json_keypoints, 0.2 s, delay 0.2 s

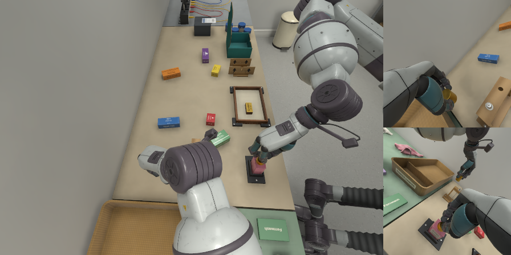R 532 33 128, 2 1 -100, 88 48 3, 1, tips 22 45 153, 34 63 154, 9 70 154. L 822 199 159, 1 0 -100, -99 12 -1, 25, tips 22 -32 153, 33 -78 154, 9 -78 155. Base. Camera 655 352 696, 21 -52 -83, -94 -33 -4
{"right": {"points": [529.5, 32.1, 248.5, 523.1, 28.3, 128.2, 541.7, 38.5, 128.8], "thumb": [21.8, 44.9, 152.6], "index": [33.9, 63.4, 154.0], "middle": [8.8, 69.7, 154.4]}, "left": {"points": [821.0, 198.9, 279.4, 799.1, 201.4, 159.3, 844.0, 196.0, 159.5], "thumb": [21.5, -32.5, 153.2], "index": [33.4, -78.2, 154.3], "middle": [9.3, -78.0, 154.8]}, "base": [0.0, 0.0, 0.000]}

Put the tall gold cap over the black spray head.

{"right": {"points": [530.4, 32.2, 245.9, 524.5, 28.6, 125.7, 542.0, 38.2, 126.2], "thumb": [22.8, 55.2, 149.0], "index": [32.8, 59.8, 152.6], "middle": [8.4, 62.0, 151.2]}, "left": {"points": [810.5, 192.0, 296.3, 795.2, 193.5, 176.3, 825.0, 189.9, 176.2], "thumb": [21.6, -39.8, 151.2], "index": [33.2, -74.3, 153.6], "middle": [8.6, -73.9, 152.6]}, "base": [0.2, 0.0, 0.000]}
